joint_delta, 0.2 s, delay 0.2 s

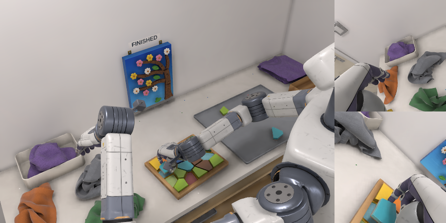R joints 56 14 -84 92 12 -86 89, 565 13 58, 13 -3 -99, 98 -16 14, 26, tips 15 19 124, 15 73 125, 6 45 62, -10 43 56, -22 42 51. L joints 67 53 -40 110 59 -97 40, 564 285 358, 0 0 -100, -100 0 0, 96, tips 15 12 123, 21 -106 124, 4 -106 125, -12 -107 122, -28 -104 102. Torso joints 747. Base. Camera 13 650 1028, 49 -59 -63, -79 -61 -5

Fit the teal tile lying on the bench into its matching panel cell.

R497498495498488508503485t501511498i501488498m500500500r500499500l501499501 L499500500500500501500500 B500500500
